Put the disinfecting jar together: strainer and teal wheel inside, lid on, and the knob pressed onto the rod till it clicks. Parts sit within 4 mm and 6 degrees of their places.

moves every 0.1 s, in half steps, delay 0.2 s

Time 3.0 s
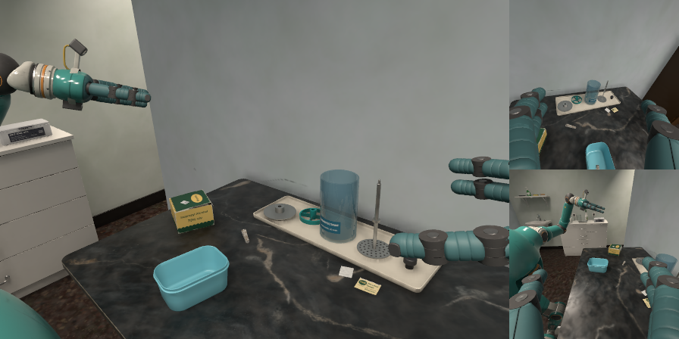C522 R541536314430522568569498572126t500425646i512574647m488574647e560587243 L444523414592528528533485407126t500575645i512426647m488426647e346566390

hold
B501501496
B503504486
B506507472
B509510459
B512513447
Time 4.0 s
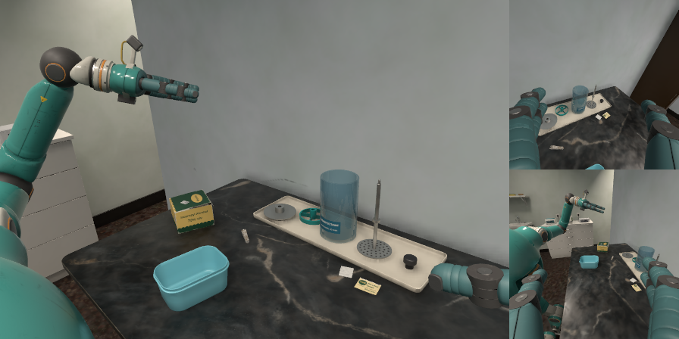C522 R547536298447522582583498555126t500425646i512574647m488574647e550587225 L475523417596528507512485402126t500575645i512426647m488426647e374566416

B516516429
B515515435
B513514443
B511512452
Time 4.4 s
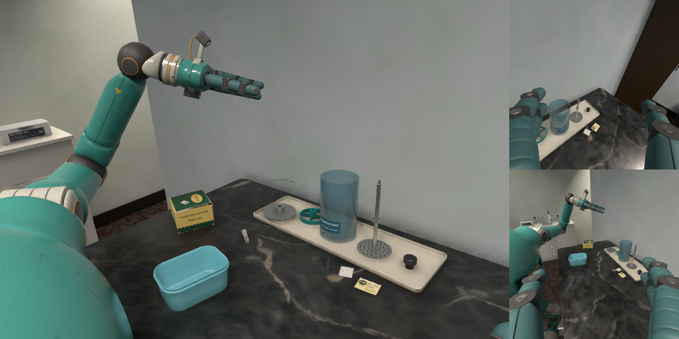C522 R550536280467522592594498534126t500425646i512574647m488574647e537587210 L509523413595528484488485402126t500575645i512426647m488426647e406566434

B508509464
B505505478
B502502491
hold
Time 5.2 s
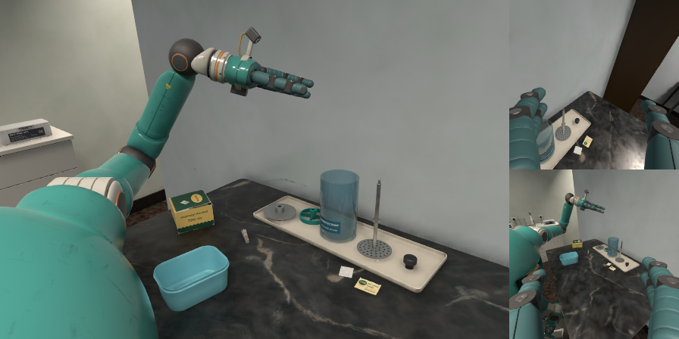C522 R550536273476522595597498525126t500425646i512574647m488574647e529587203 L521523409593528475479485403126t500575645i512426647m488426647e425566441

L503514514501500504500t500488500i500512500m500512500
L503522524502498508500t500488500i500512500m500512500
L505530532502498510500t500490500i500511500m500511500
L507538539503498514500t500493500i500511500m500511500
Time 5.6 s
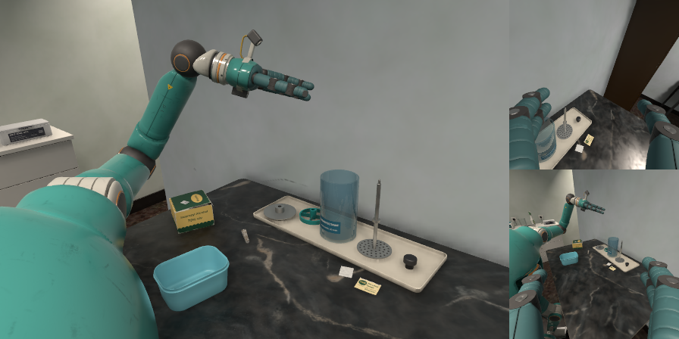C522 R550536273476522595597498525126t500425646i512574647m488574647e529587203 L522526413592532476480485403108t500564646i512438647m488438647e425567441

L510544543506498515500t500494500i500511500m500511500
L510546545506498515500t500495500i500511500m500511500
L508546545504498516500t500494500i500511500m500511500
L508546545504498516500t500493500i500511500m500511500
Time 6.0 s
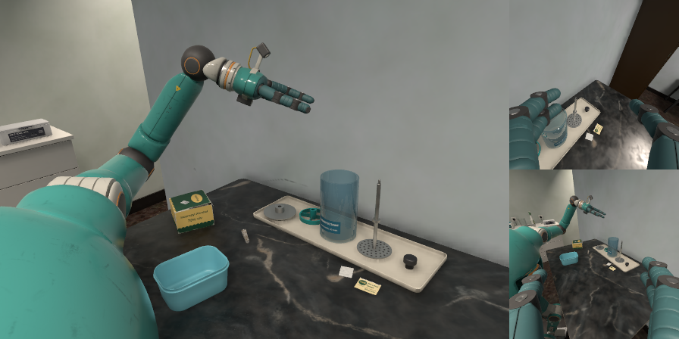C522 R550536273476522595597498525126t500425646i512574647m488574647e529587203 L524535421589541478482487403090t500557646i512449647m488449647e424567441

L509544547506498515500t500492500i500511500m500511500
L509544547506496515500t500491500i500512500m500512500
L508546545504496516500t500491500i500512500m500512500
L508546545503498514500t500491500i500512500m500512500
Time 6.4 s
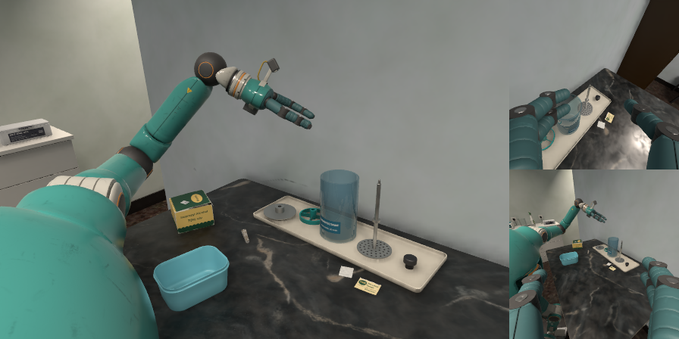C522 R550536273476522595597498525126t500425646i512574647m488574647e529587203 L526546433583553481486488402065t500547646i512464647m488464647e423567441

L508544545503498514500t500491500i500507500m500507500
L508544545506496515500t500489500i500506500m500506500
L509546547506496515500t500488500i500504500m500504500
L509546547504498516500i500501500m500501500
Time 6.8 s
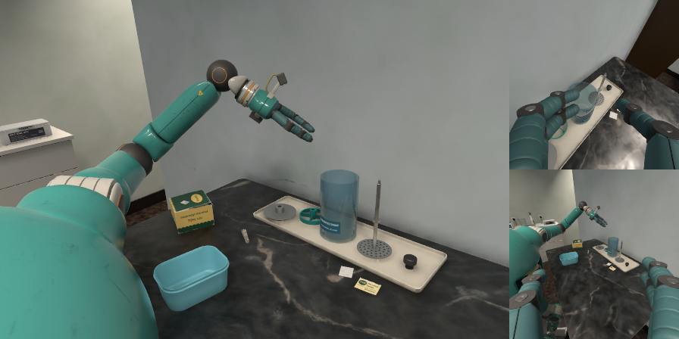C522 R550536273476522595597498525126t500425646i512574647m488574647e529587203 L528556443577562485489490401044t500535646i512474647m488474647e424564441

L510546545504498516500t500491498i500509498m500509498
L510546545506498515500t500496500i500501500m500501500
L508546545506498515500t500491497i500506498m500506498
L508546541506498515500t500499500i500497500m500497500
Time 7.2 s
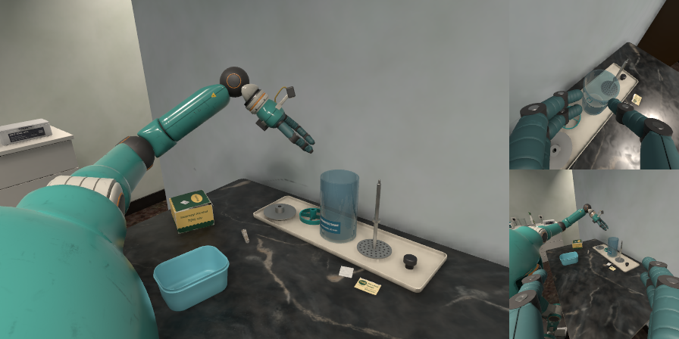C522 R550536273476522595597498525126t500425646i512574647m488574647e529587203 L530566452570570487490491401030t500526645i512479646m488479646e426560442

L509550539506496515500
L510554535504496516500i500497501m500497501
L509556529504498518500
L508556525506498517500
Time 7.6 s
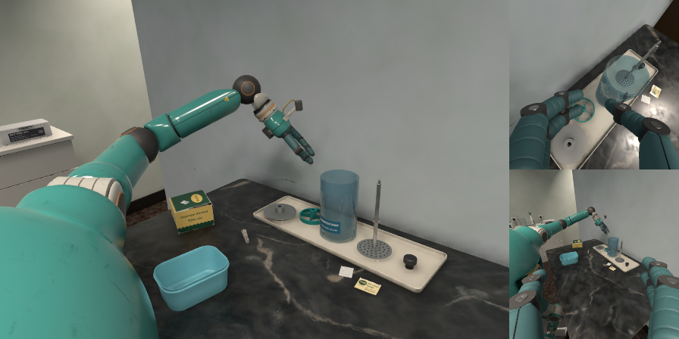C522 R550536273476522595597498525126t500425646i512574647m488574647e529587203 L532577461561578490493493400030t500524645i512477646m488477646e429555442

L507560521506498515500
L508562515506498515500
L508564508504498516500
L507564503504496516500
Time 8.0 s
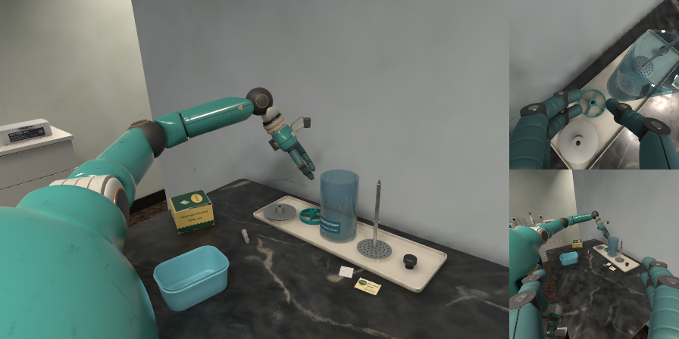C522 R550536273476522595597498525126t500425646i512574647m488574647e529587203 L534590465551586494495496400031t500524645i512476647m488476647e435553442

L506564499506496515500
L505556497505498513500
L505546495503500512500
L503532495502500508500
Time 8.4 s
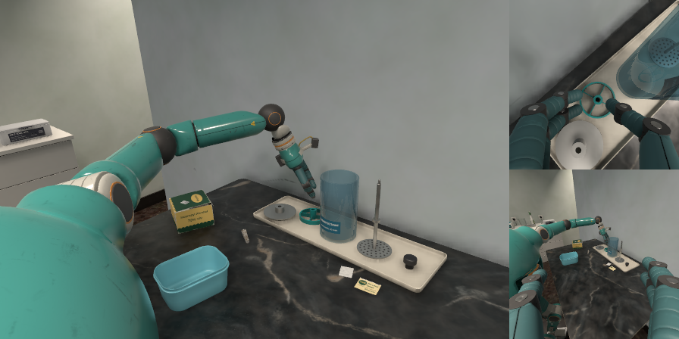C522 R550536273476522595597498525126t500425646i512574647m488574647e529587203 L535604465541591498498499400031t500524645i512476647m488476647e440558442

L501520496501500504500
L501510498500500502500
hold
hold
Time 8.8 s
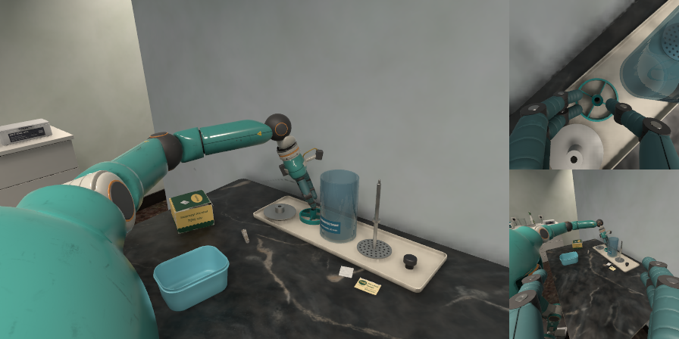C522 R550536273476522595597498525126t500425646i512574647m488574647e529587203 L536609465538593499498500400031t500524645i512476647m488476647e443561442

hold
L501510496500498510500t500496500i500505500m500505500
L504520493501498520500
L506522492501500520500t500496500i500505500m500505500
L504520493500500518500t500496500i500505500m500505500
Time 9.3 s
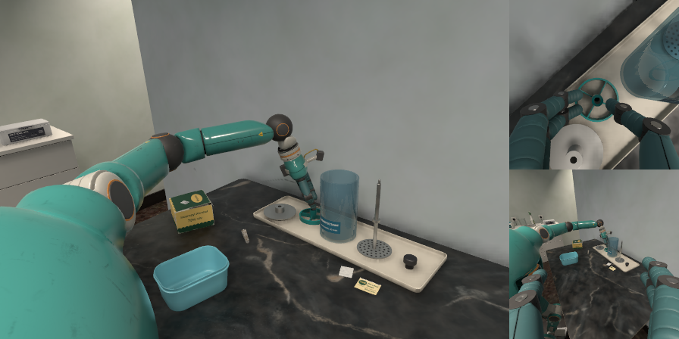C522 R550536273476522595597498525126t500425646i512574647m488574647e529587203 L536611464533595499498500400027t500523645i512478647m488478647e447562441

L503516495501500512500t500496500i500505500m500505500
L501510498501500506500t500496500i500505500m500505500
L500506498t500496500i500505500m500505500
Lt500496500i500505500m500505500
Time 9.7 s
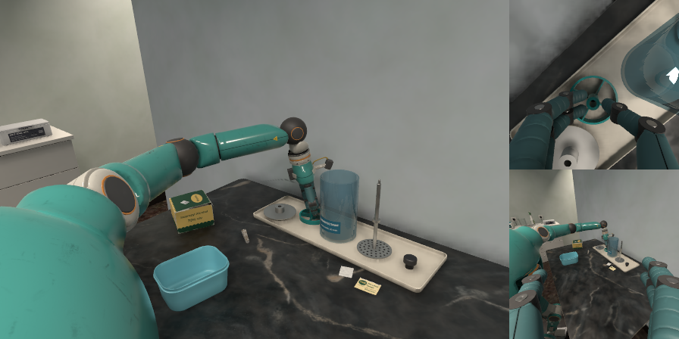C522 R550536273476522595597498525126t500425646i512574647m488574647e529587203 L536615463521598500498500400015t500517645i512485647m488485647e453564440

Lt500501500i500505500m500501500
Lt500498499i500502499m500502499
Lt500493497i500505497m500505497
Lt500488496i500506497m500508497
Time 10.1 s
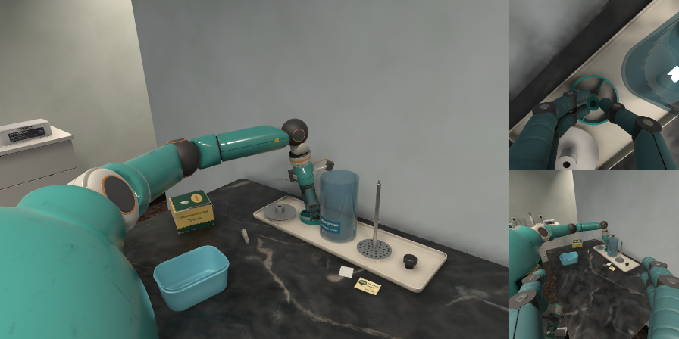C522 R550536273476522595597498525126t500425646i512574647m488574647e529587203 L536615463521598500498500400012t500517645i512488647m488487647e453564440

Lt500491497i500505498m500506498
hold
L500496500i500506498
L500478500500502500500t500492497
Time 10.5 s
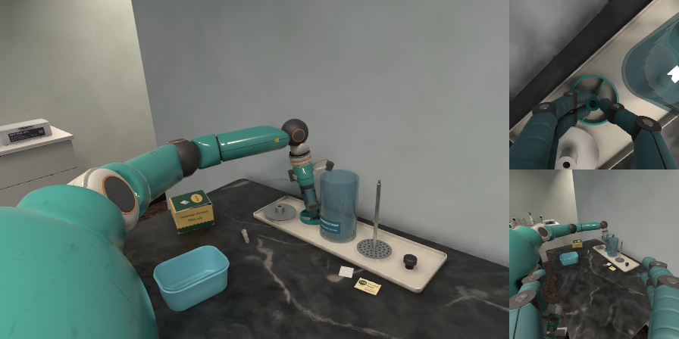C522 R550536273476522595597498525126t500425646i512574647m488574647e529587203 L536615463521598500498500400009t500515645i512488646m488488646e453564440

L502456500500506500500m500506498
L502428501500510500500i500507497
L500404502500512500500m500507497
L500392500500512500500t500491496i500508497
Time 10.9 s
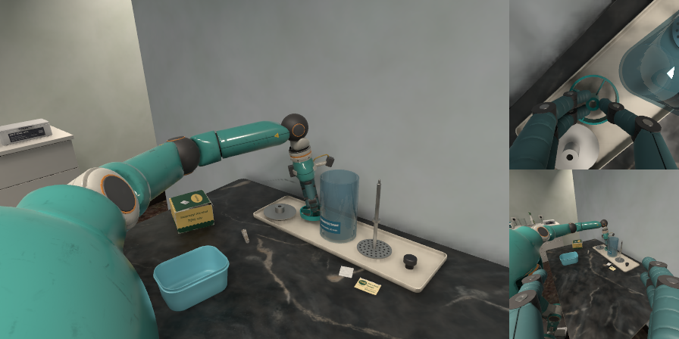C522 R550536273476522595597498525126t500425646i512574647m488574647e529587203 L537609463521598499495500400009t500514645i512488646m488488646e454561440

L502392500499512502500t500490496m500508497
L502392500500514502500
L505394495500514500500
L517404476500514500500i500508497
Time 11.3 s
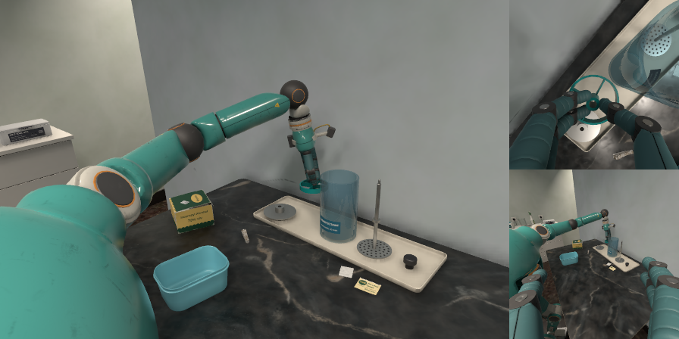C522 R550536273476522595597498525126t500425646i512574647m488574647e529587203 L537585463521598497486500401009t500514645i512488646m488488646e459552439

L534424453500516502500e543458484
L550458431500516502500e542466484
Re500500500 L559486417500516500500t500489496i500509497e537480483
L564502411500514500500m500508497e543496484
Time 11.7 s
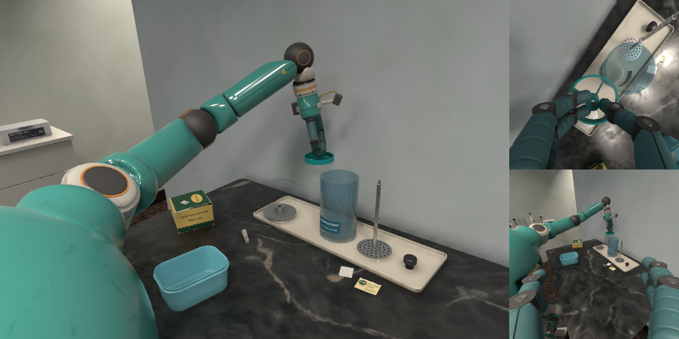C522 R550536273476522595597498525126t500425646i512574647m488574647e529587203 L543565453520598495473501404009t500514645i512488646m488488646e468543436

L563502409500514500500t500489495e550502478
L561502410500514500500i500510496e553502473
L559502417500512498500e547492475
L545500436500508498500
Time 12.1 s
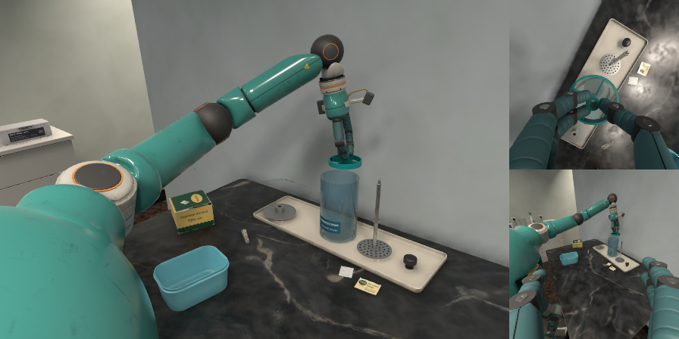C522 R550536273476522595597498525126t500425646i512574647m488574647e529587203 L555566436519598494463501407008t500514645i512488646m488488646e479543431

L529502458500506500500
L516502480
hold
hold
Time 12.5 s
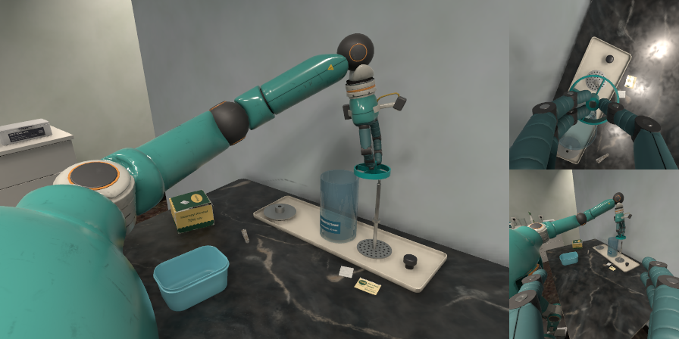C522 R550536273476522595597498525126t500425646i512574647m488574647e529587203 L563566423518598493458501409008t500514644i512488646m488488646e485542427

hold
L506502492504500499500
L511506487506500499500
L512510489
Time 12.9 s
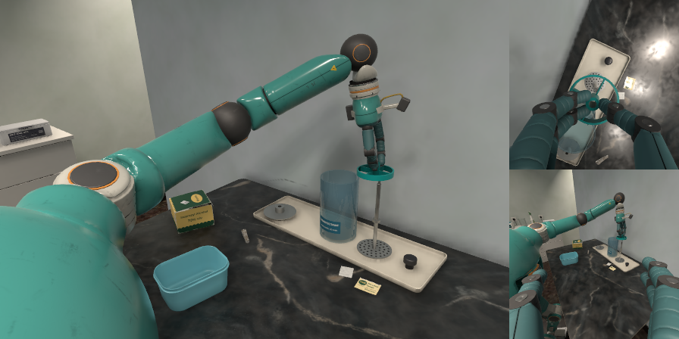C522 R550536273476522595597498525126t500425646i512574647m488574647e529587203 L564566422519598494458502409008t500514644i512488646m488488646e486542426

L505514495502500500500
L502516500
L500516500
L500516500
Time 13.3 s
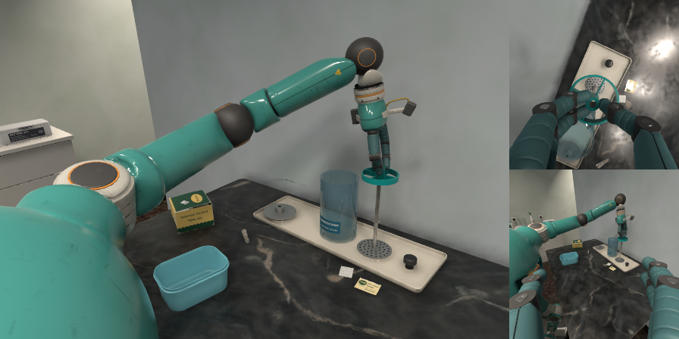C522 R550536273476522595597498525126t500425646i512574647m488574647e529587203 L565569421519598496458504409008t500514644i512488646m488488646e486543426

L500514500
L500508500
hold
hold
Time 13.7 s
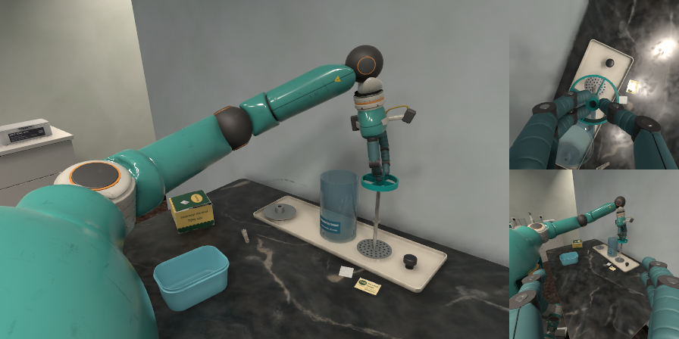C522 R550536273476522595597498525126t500425646i512574647m488574647e529587203 L566572421519598496458504409008t500514644i512488646m488488646e486545427

L498518500
L498540500500500502500
L500560500
L500574500
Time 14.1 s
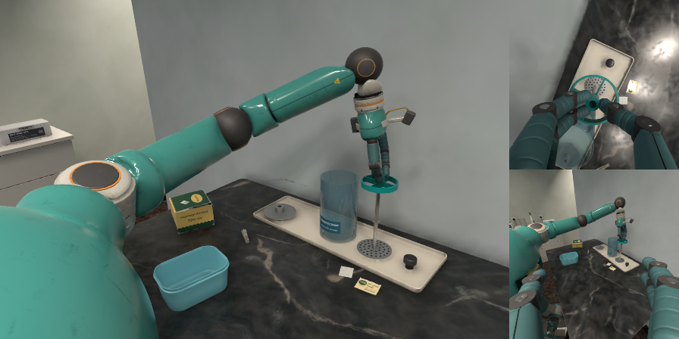C522 R550536273476522595597498525126t500425646i512574647m488574647e529587203 L565575421519598496458504409008t500514644i512488646m488488646e485547427

L500572500500502500500
L500562500
L500540500
L500522500
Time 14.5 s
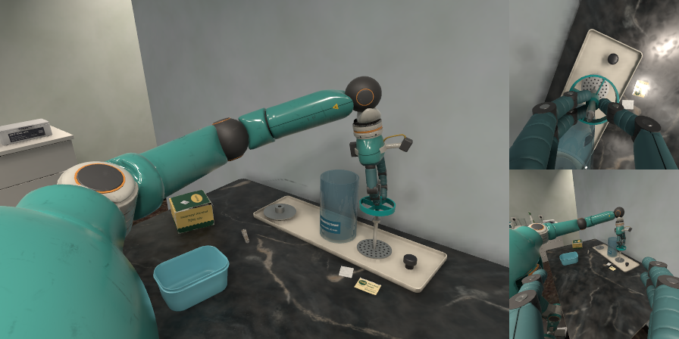C522 R550536273476522595597498525126t500425646i512574647m488574647e529587203 L566591421518598496457504410008t500514644i512488646m488488646e483553429

hold
hold
hold
Lt500492497i500508497m500506498
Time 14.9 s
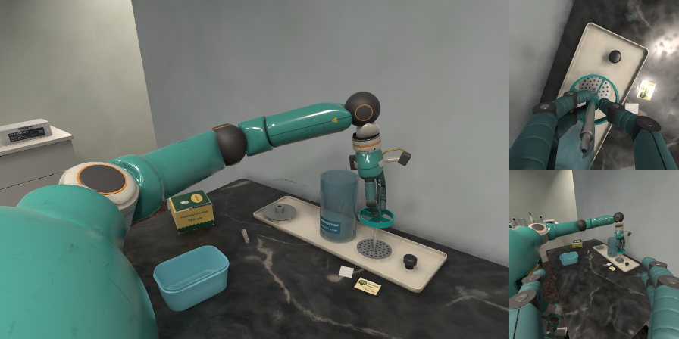C522 R550536273476522595597498525126t500425646i512574647m488574647e529587203 L566594421518598496457504410008t500514644i512488646m488488646e482554429

L500498500t500497499i500503499m500502499
Lt500501500i500499500m500499500
L500496500t500502500i500498500m500498500
L500486500502500500500t500503500i500497500m500497500
L500472500503498497500t500504500i500496500m500496500
L501468498510494491500
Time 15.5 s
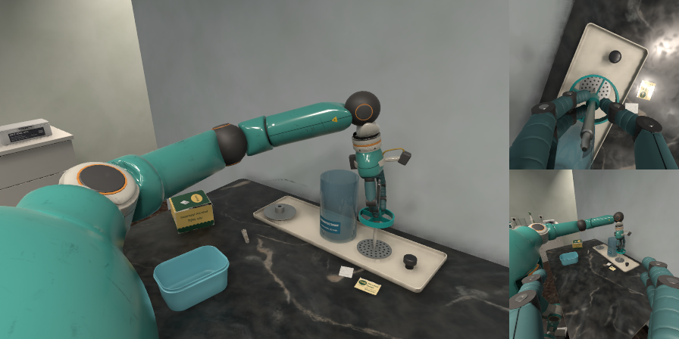C522 R550536273476522595597498525126t500425646i512574647m488574647e529587203 L566592421519598496457505410014t500517645i512486647m488486646e482554429

L501472496519492483500t500501500i500496500m500496500
L501472494522492480500t500501500
L501472494522492480500
L501472496522492480500
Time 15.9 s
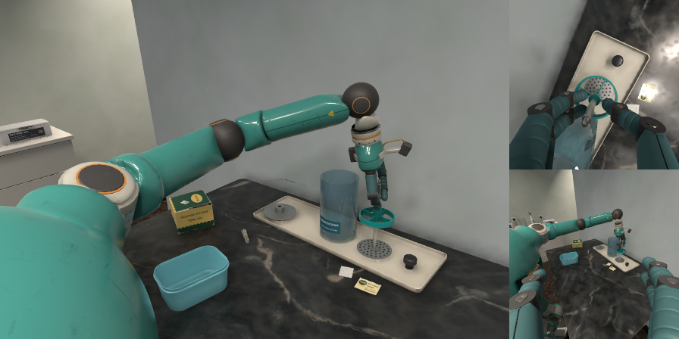C522 R550536273476522595597498525126t500425646i512574647m488574647e529587203 L566587421527596507463517409020t500519645i512482647m488482646e479551431

L503474495520492481500
L501480498517492484500
L501488498510496489500
L500494498505498495500
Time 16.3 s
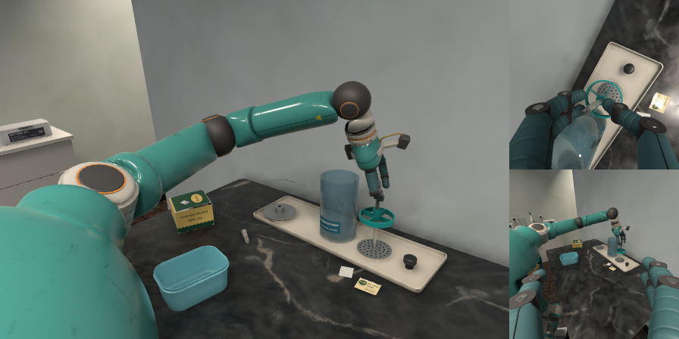C522 R550536273476522595597498525126t500425646i512574647m488574647e529587203 L566581420540589524472536411022t500520645i512481647m488481646e476549433

L500498500
hold
hold
L500502502499502502500t500497500i500504500m500504500
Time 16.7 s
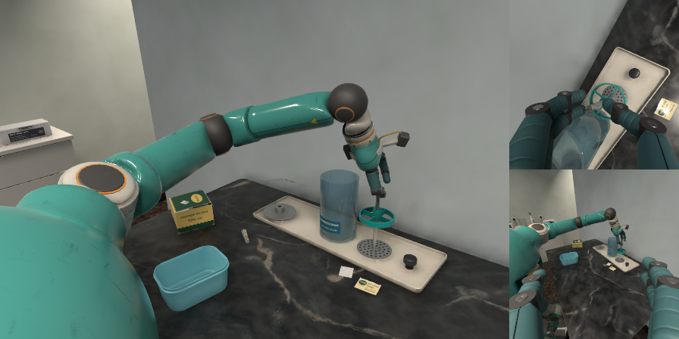C522 R550536273476522595597498525126t500425646i512574647m488574647e529587203 L567579420543586528475541412022t500520645i512481647m488481646e476549433

Lt500496500i500505500
L500502502i500505500m500505500
Lt500496501i500505500m500505500
Lt500496501i500505500m500505500
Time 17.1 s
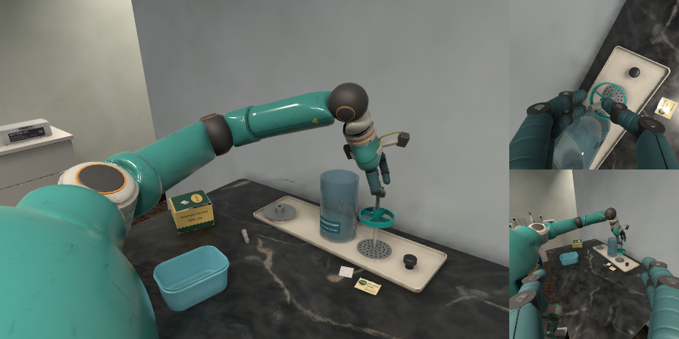C522 R550536273476522595597498525126t500425646i512574647m488574647e529587203 L567580420542587527474540412015t500517645i512485647m488485646e476549433

Lt500496500i500505500m500505500
Lt500494500i500506500m500505500
Lt500494500i500506500m500505500
Lt500497500i500505500m500501500
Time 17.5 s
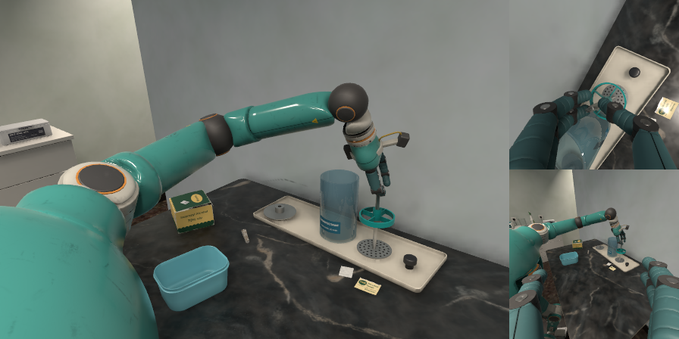C522 R550536273476522595597498525126t500425646i512574647m488574647e529587203 L567580420542587527474540412005t500512646i512491647m488490647e476549433

Lt500495497i500503498m500505498
Lt500490494i500506496m500510495
Lt500486492i500509494m500514493
Li500507496
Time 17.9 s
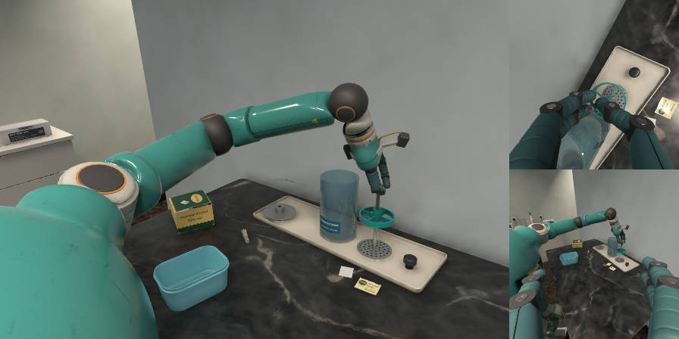C522 R550536273476522595597498525126t500425646i512574647m488574647e529587203 L567580420542587527474540412000t500509645i512496646m488490647e476549433

Lt500487494i500506498m500514494
L500496500i500505498
L500480500
L500460500
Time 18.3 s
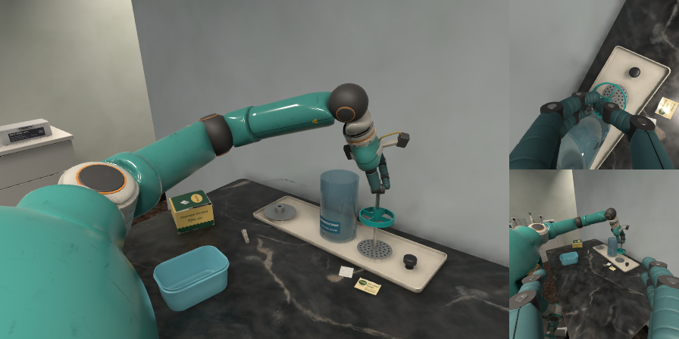C522 R550536273476522595597498525126t500425646i512574647m488574647e529587203 L567580420542587527474540412000t500508644i512500644m488490647e476549433

L500428500
L500400500
L501388498
L501388498
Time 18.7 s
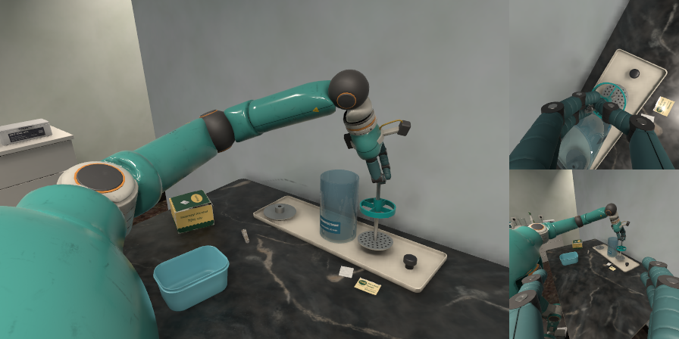C522 R550536273476522595597498525126t500425646i512574647m488574647e529587203 L567568421542587527474540412000t500508644i512500643m488490647e478544431

L500394500
L499404502500498500500
L494430508500496500500t500488494m500515493e505458485
L485454516502492500500e487464497
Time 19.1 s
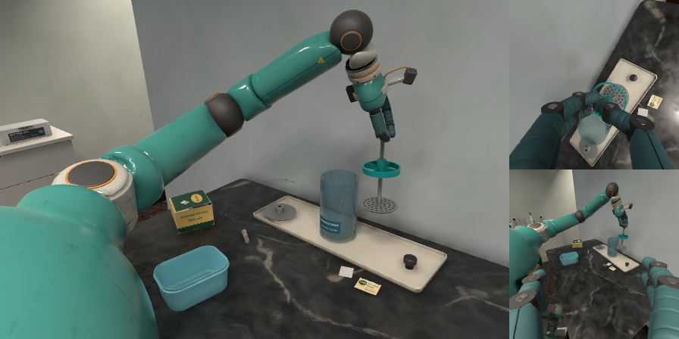C522 R550536273476522595597498525126t500425646i512574647m488574647e529587203 L566542421542587527474539412000t500508644i512500643m488490647e484534426

L474478529502486500500e479478507
L467492536500482500500e468486514
L457502547500478500500e461490519
L451498554500474500500e459494520
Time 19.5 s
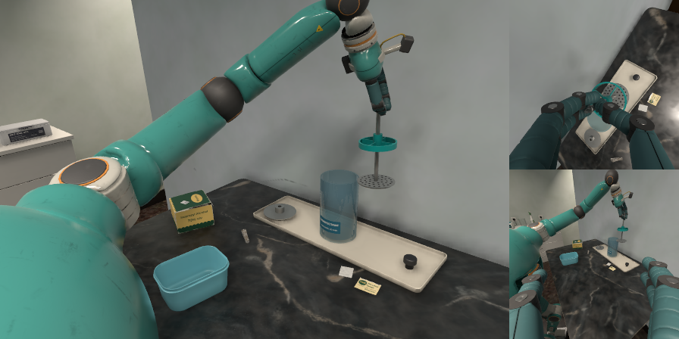C522 R550536273476522595597498525126t500425646i512574647m488574647e529587203 L561536426539587531483540410000t500508644i512500643m488490647e480528427

L454500550500476500500e465496516
L464500541500482500500
L474498531500486500500
L480500521500488502500
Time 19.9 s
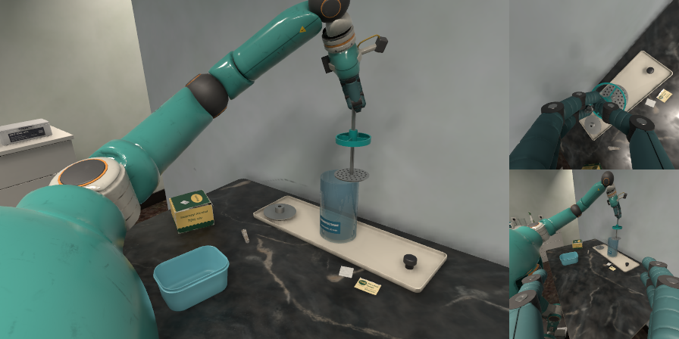C522 R550536273476522595597498525126t500425646i512574647m488574647e529587203 L552536437534587537498540408000t500508644i512500643m488491646e472527431

L488500511
hold
hold
hold
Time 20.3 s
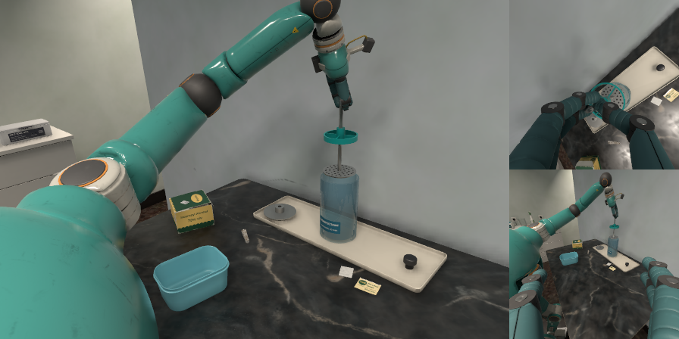C522 R550536273476522595597498525126t500425646i512574647m488574647e529587203 L549536440531587539503540408000t500508644i512500643m488491646e470527431

L502500500
L502502500
L501504498
L503506497
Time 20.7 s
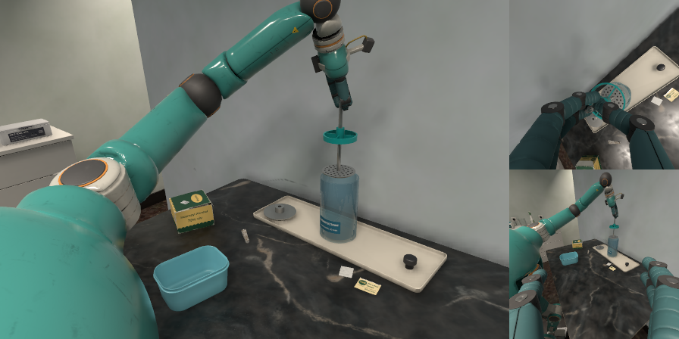C522 R550536273476522595597498525126t500425646i512574647m488574647e529587203 L549536440531587539503540408000t500508644i512500643m488490647e470527431

L503506497
L503506497
L503506497
L501508498
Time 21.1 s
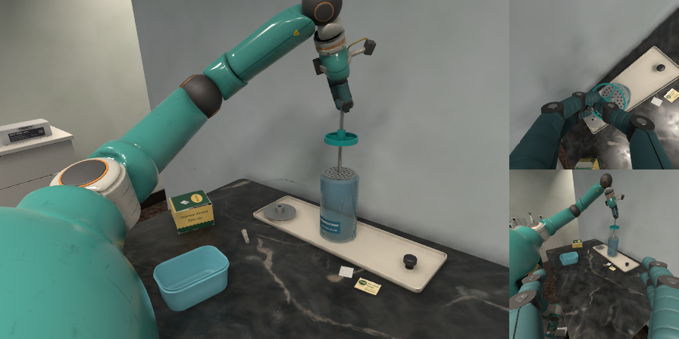C522 R550536273476522595597498525126t500425646i512574647m488574647e529587203 L550538439531587539503540408000t500508644i512500643m488490647e471528431

L501512498
L501514498t500489495m500516493
hold
hold
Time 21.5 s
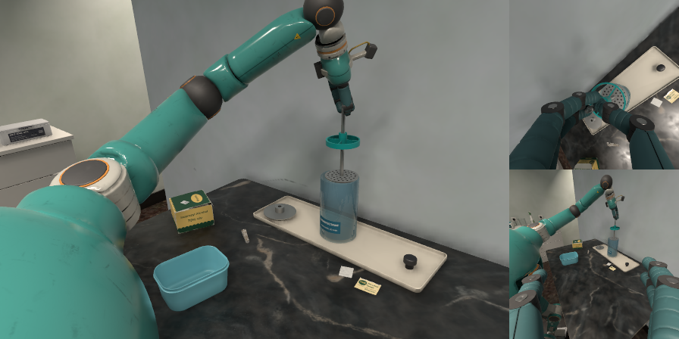C522 R550536273476522595597498525126t500425646i512574647m488574647e529587203 L550540439531587539503540408000t500507644i512500643m488490646e470528432

L502508501
hold
L502504501
L502496501
L502488501
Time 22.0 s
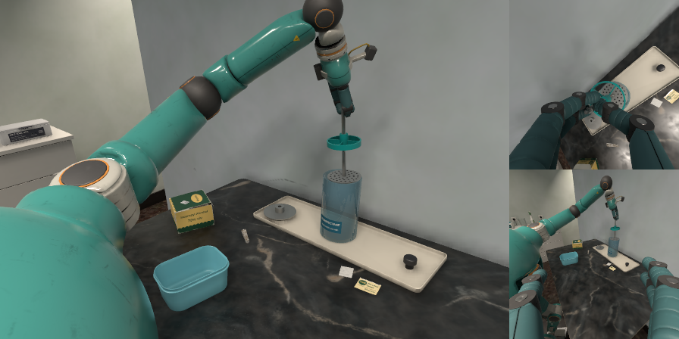C522 R550536273476522595597498525126t500425646i512574647m488574647e529587203 L550540439531587539503540408000t500507644i512500643m488490647e470528432

L500486502
L497486503
L495492503
L495496505
